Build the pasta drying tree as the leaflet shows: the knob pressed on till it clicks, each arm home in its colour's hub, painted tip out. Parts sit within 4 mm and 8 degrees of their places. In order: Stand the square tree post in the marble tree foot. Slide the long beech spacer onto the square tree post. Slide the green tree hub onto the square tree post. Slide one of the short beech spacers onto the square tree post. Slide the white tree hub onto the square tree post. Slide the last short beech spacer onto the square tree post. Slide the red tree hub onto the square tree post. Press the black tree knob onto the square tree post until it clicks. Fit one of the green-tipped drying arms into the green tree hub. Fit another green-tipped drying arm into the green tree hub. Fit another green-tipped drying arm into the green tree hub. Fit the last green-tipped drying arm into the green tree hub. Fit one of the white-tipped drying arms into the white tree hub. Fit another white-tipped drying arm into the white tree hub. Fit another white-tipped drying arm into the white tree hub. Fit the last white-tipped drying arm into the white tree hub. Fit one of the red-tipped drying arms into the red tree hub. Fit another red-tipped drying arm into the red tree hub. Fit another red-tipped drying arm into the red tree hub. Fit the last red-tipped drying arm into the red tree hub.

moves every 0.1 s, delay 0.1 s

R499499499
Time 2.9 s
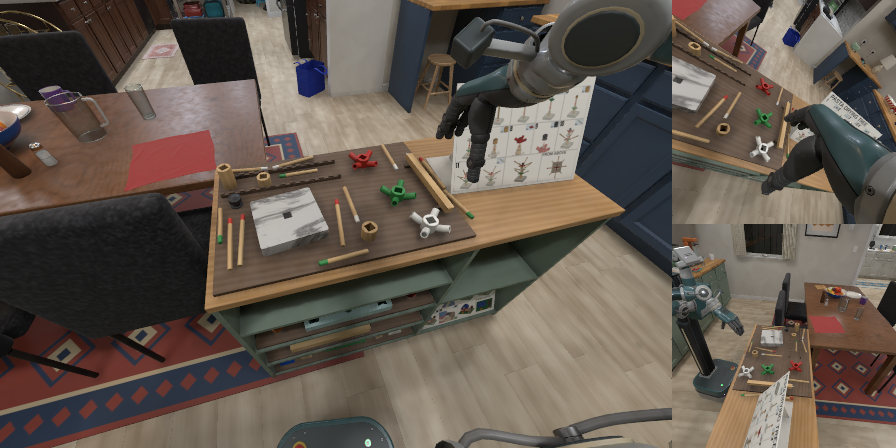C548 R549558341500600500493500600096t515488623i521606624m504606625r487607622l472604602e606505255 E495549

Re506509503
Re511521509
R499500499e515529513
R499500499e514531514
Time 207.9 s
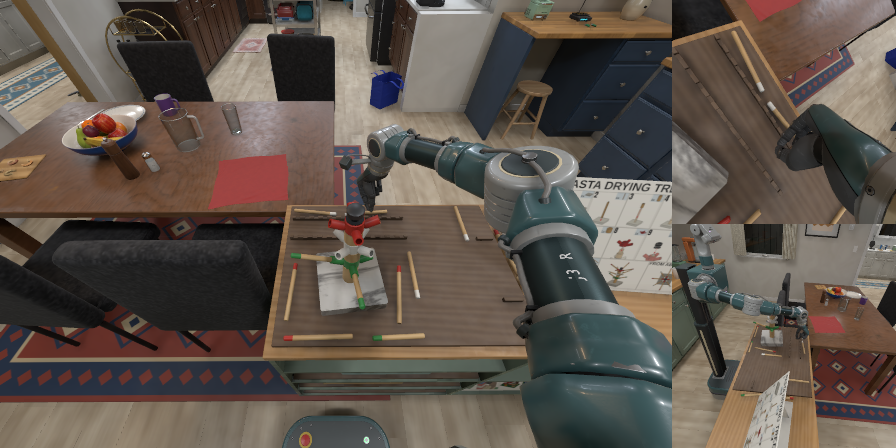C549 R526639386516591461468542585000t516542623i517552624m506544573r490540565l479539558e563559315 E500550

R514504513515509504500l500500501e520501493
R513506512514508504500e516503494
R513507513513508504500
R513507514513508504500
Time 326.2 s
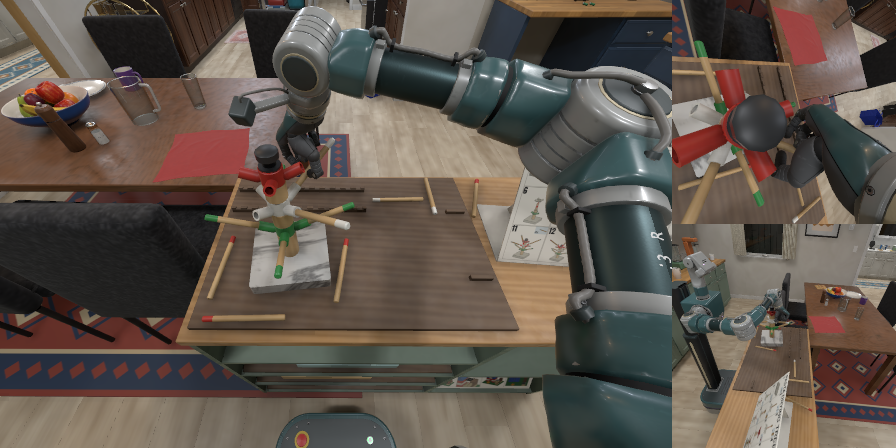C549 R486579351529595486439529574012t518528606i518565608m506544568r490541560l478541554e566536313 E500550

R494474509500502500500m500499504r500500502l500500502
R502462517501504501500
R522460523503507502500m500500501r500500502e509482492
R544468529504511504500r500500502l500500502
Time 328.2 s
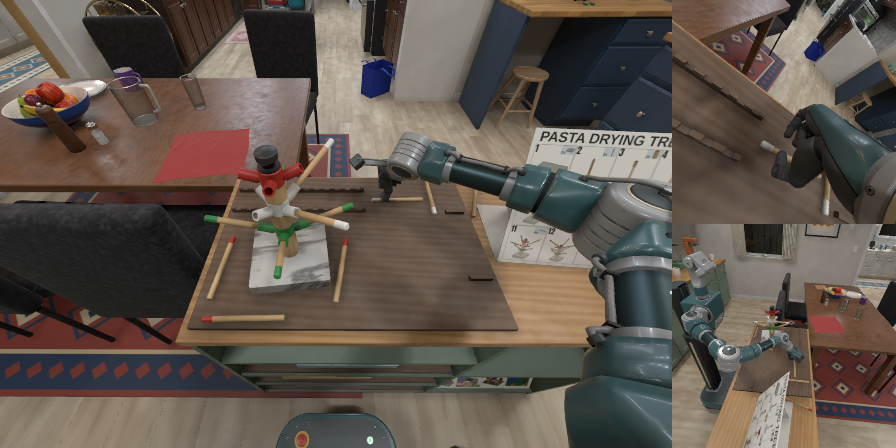C549 R532623383501600499500501600012t517528606i518566608m506543574r490540566l479539560e592561301 E500550

hold
hold
R500507498500499499500
R500515497500498499500
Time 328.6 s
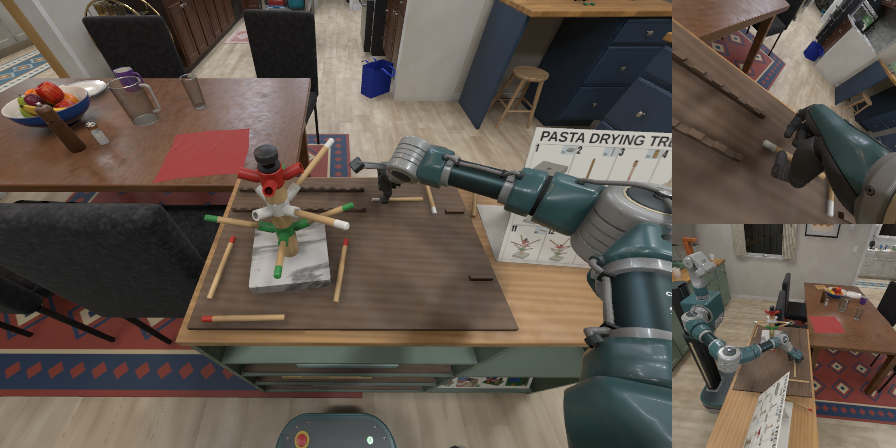C549 R532624383501600500500500600012t517528606i518566608m506543574r490540566l479539560e592562301 E500550

R499518497
R499513498500499500500
R499507499
hold
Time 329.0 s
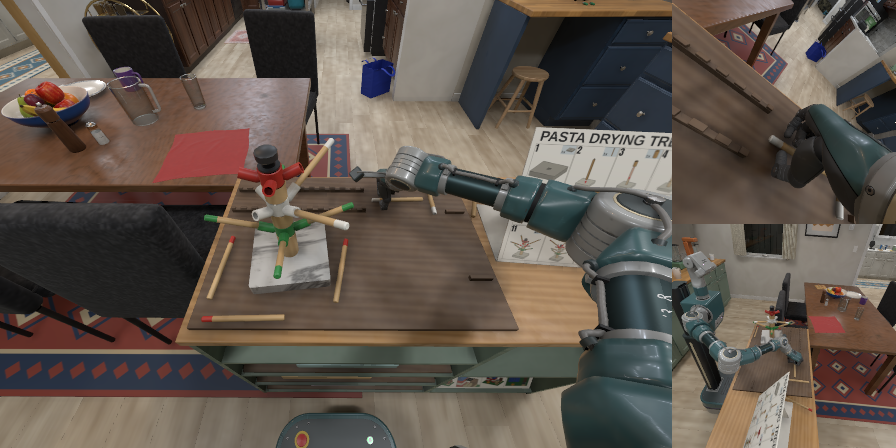C549 R532630382501600500498500600012t517528606i518566608m506543574r490540566l479539560e591564300 E500550

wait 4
Ri499501501
hold
R500500499
hold
hold
hold
Rt500505500i500495500
hold
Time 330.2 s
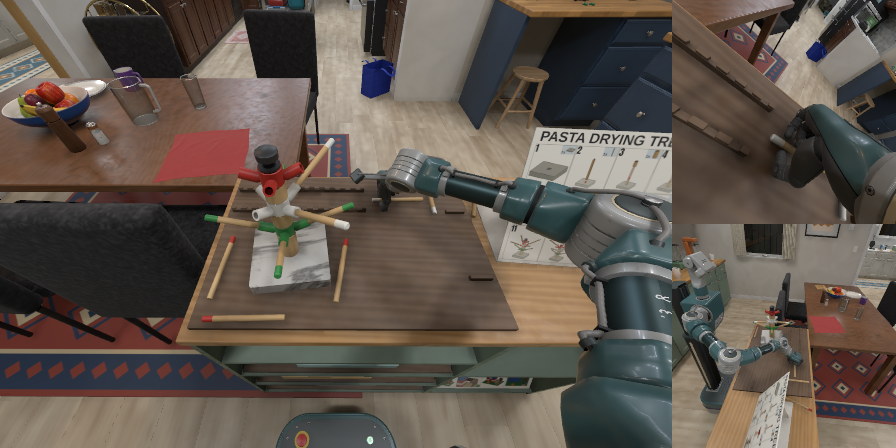C549 R532630382501600500498500600012t517528606i517565608m506543574r490540566l479539560e592565300 E500550

hold
R499500499t500502500i500495500
hold
Rt500502500i500495500
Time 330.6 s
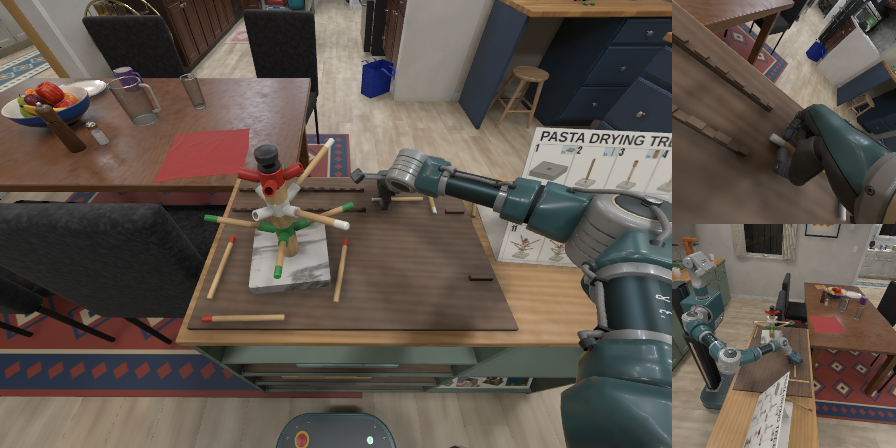C549 R532630382501600500498500600004t517533606i518560608m506543574r490540566l479539560e592565300 E500550

Rt500503500i500495500
hold
Rt500501499i500498499
Rt501503497i501496497m500500497r500500497l500500498
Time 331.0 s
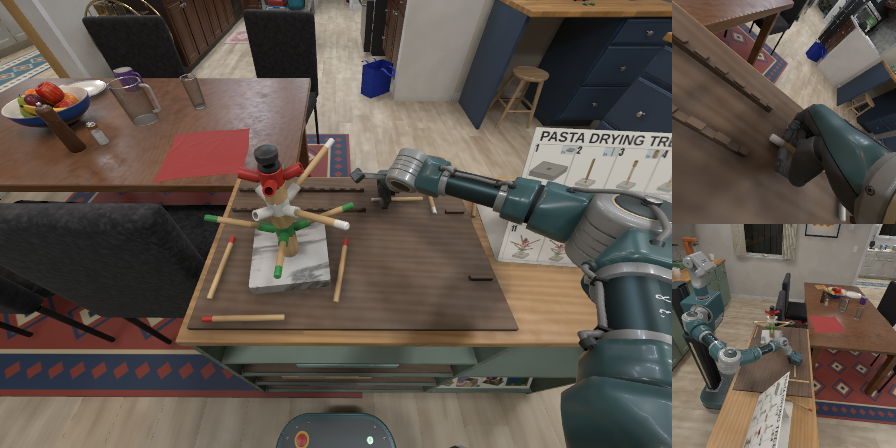C549 R532630383501600500498500600001t517534607i518557608m506543574r490540566l479539560e591565300 E500550

Rt501506496i501493496
Rm500500497l501500497
Rt500507497i501493497m500500497r500500497l501501497
Rm500500497
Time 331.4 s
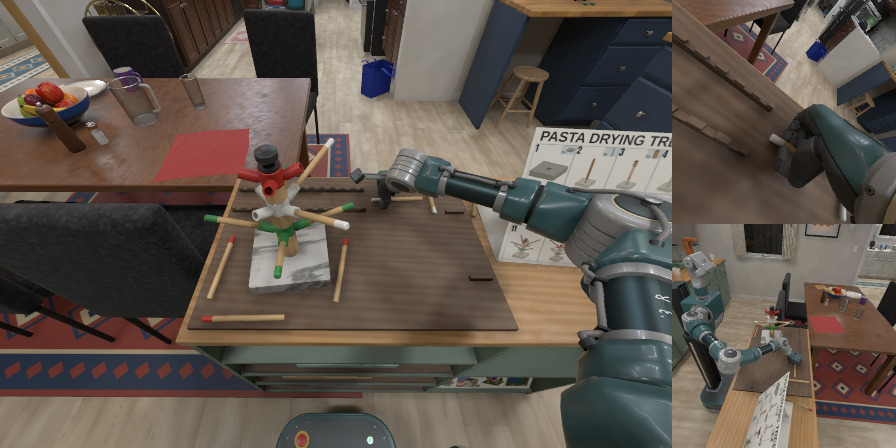C549 R532630382501600500498500600000t518535605i519556607m507544571r490540563l479539557e591565300 E500550

Rt501507497i501493497m500500497r500500497l500500498
Rm500500497r500500497l500500498
hold
R499498499m500500497r499501497l500501498
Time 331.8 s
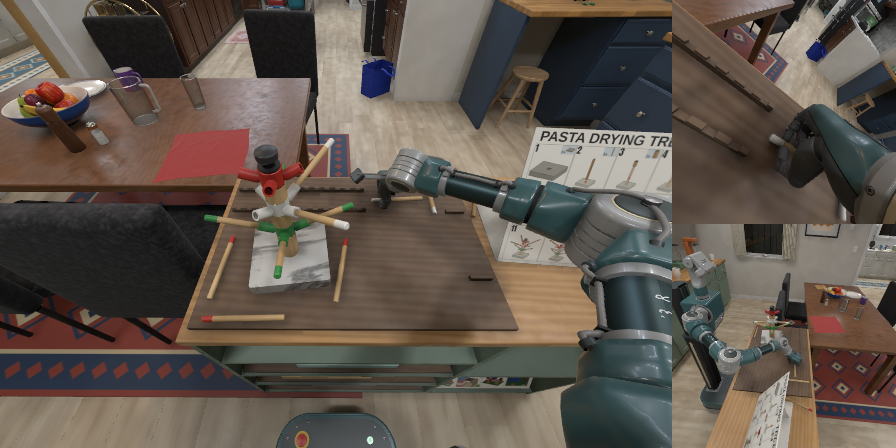C549 R532630382501600500498500600000t518535606i519556607m507544567r491540559l479540554e591565300 E500550

R499491499
R499481497
R497468489m500501498r500501499l500501498e507483497
R495458478
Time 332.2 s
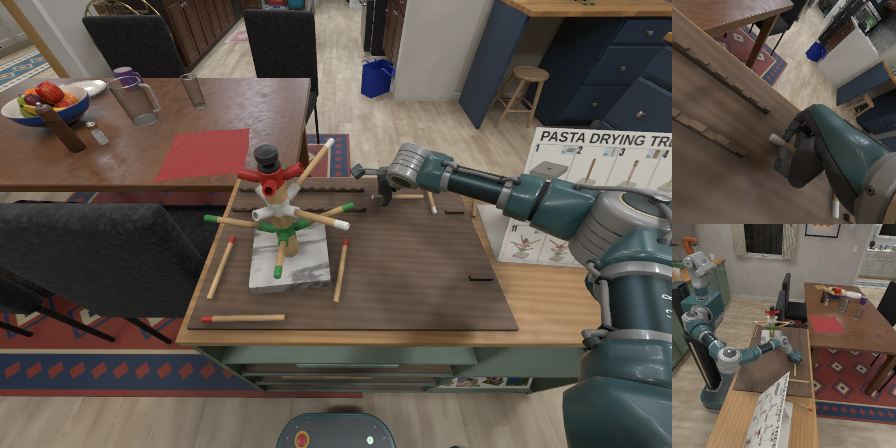C549 R532626382501600500498500600000t518535606i519556608m507544564r490541557l479541552e592563300 E500550

R494452465
R493452455r500501499
R491452449
R490453447e516478484
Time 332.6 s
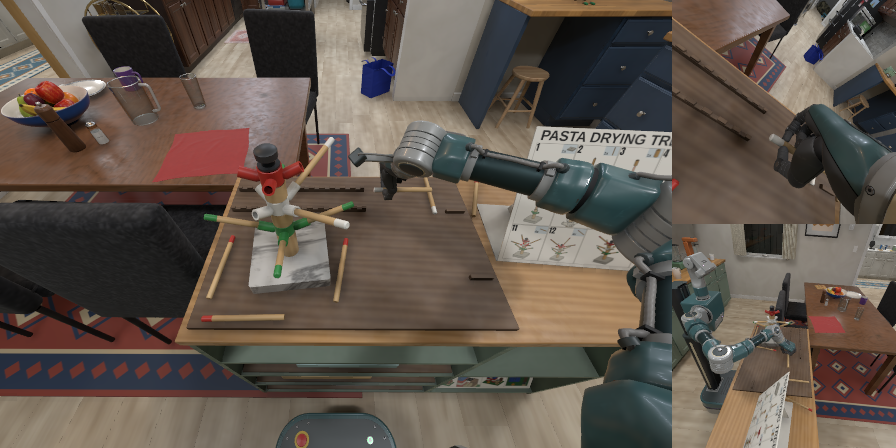C549 R530607367501600501499499600001t518535606i519556608m507545563r490542556l478541551e598555296 E500550

R490453447e514477485
R491454447e510477487
R491454447
R491454446
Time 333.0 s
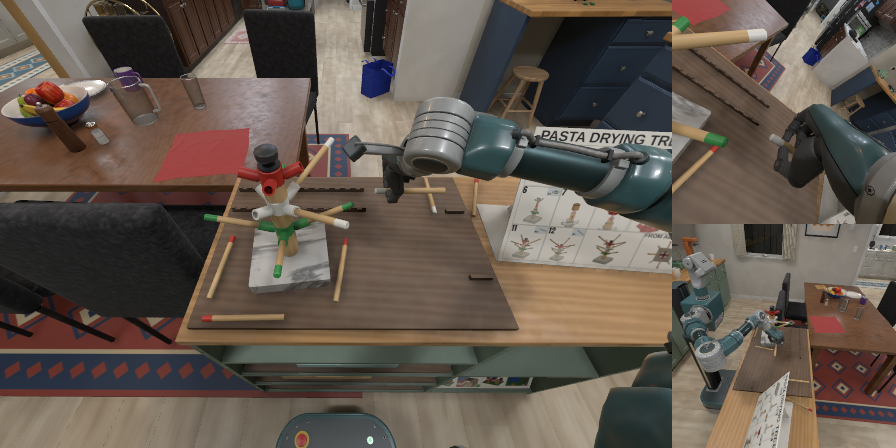C549 R526589347501600501499499600001t518535606i519556608m507545563r490542556l478541551e603546290 E500550

R490454446
R490454447499499500500
R488454447497496501500e499472492
R484456448495492502500
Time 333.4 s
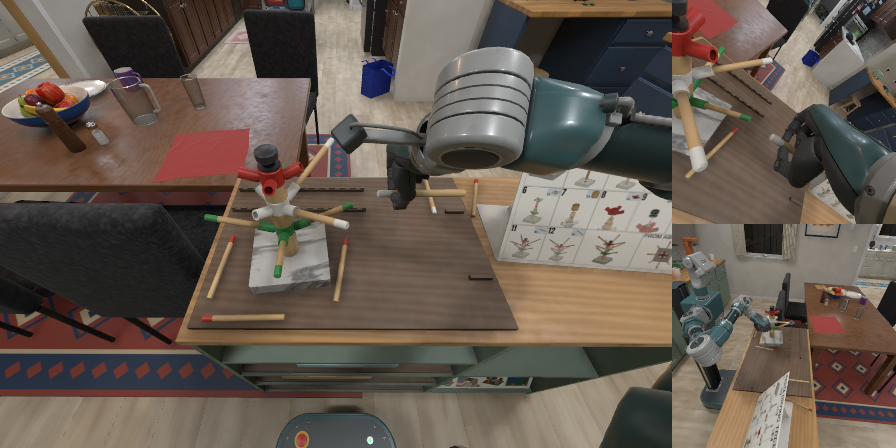C549 R523571326501600501498499600001t518535606i519556608m507545563r490542556l478541551e604538287 E500550

R472462452492488503500
R460471458490484504500
R447483469488481505500
R439493478487479506500
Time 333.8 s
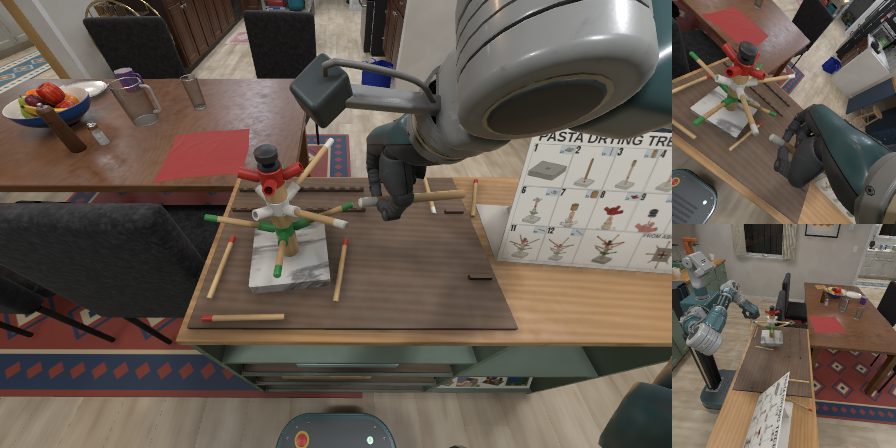C549 R511558308498600491481509598001t518535606i519556608m507545563r490542556l478541551e600527288 E500550

R434503487486477507500e460502535
R434508491486477507500
R434510493486477507500
R434511493487477507500
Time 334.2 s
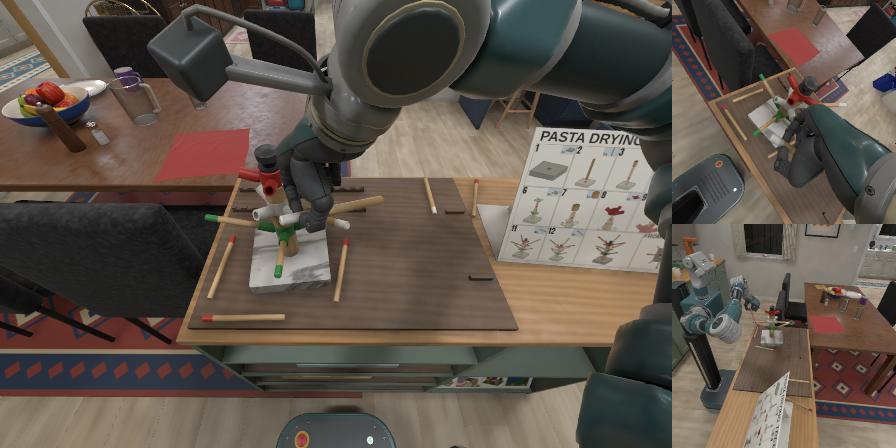C549 R486559302496596471451523584001t518535606i519556608m507545563r490542556l478541551e584526302 E500550

R432512494488478507500
R432512494488480507500
R432513494490483506500e441520520
R438514496491485505500
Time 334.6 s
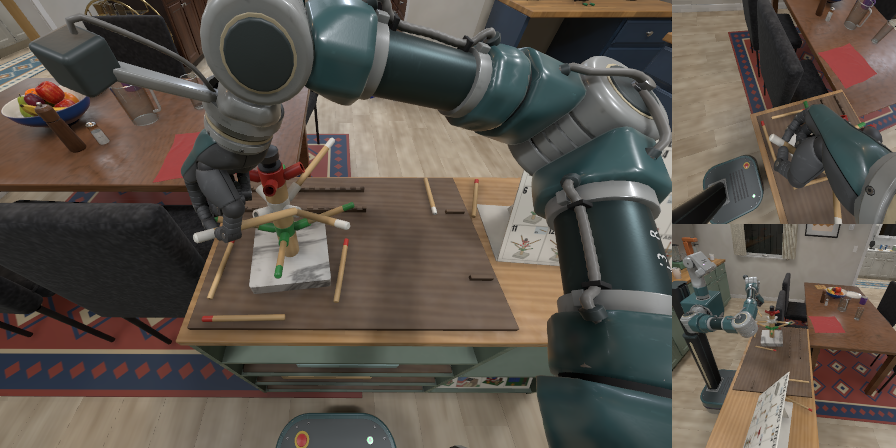C549 R461563299500589454427531561001t518535606i519556608m507545563r490542556l478541551e562534314 E500550

R458516504495490503500
R481517512497495502500
R497512512
hold
